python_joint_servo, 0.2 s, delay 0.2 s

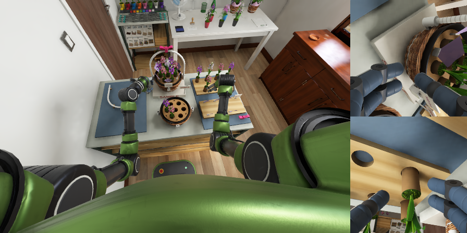R joints 17 16 96 -10 -66 -128, 659 -361 105, 40 24 -88, -52 85 0, 46, tips 0 -32 146, 12 31 146, -12 31 147. L joints -6 7 112 36 -49 141, 651 85 192, 55 -26 -79, 61 -51 60, 13, tips 0 16 145, 12 -14 146, -12 -15 146. Torso joints 658. Base. Camera 96 -9 804, 45 -6 -89, -13 -99 0
right.servo_j([0.289, 0.275, 1.681, -0.178, -1.145, -2.228])
right.gripper.move(0.046)
right.move_thumb(0.000, -0.032, 0.146)
right.move_index(0.012, 0.031, 0.146)
right.move_middle(-0.012, 0.031, 0.147)
left.servo_j([-0.100, 0.131, 1.949, 0.630, -0.860, 2.460])
left.gripper.move(0.013)
left.move_thumb(0.000, 0.016, 0.145)
left.move_index(0.012, -0.014, 0.146)
left.move_middle(-0.012, -0.015, 0.146)
torso.move(0.658)
base.move(0.000, 0.000, 0.000)

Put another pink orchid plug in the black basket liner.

right.servo_j([0.255, 0.301, 1.597, -0.211, -1.094, -2.182])
left.servo_j([-0.099, 0.131, 1.948, 0.631, -0.860, 2.460])
left.gripper.move(0.014)
left.move_index(0.012, -0.015, 0.146)
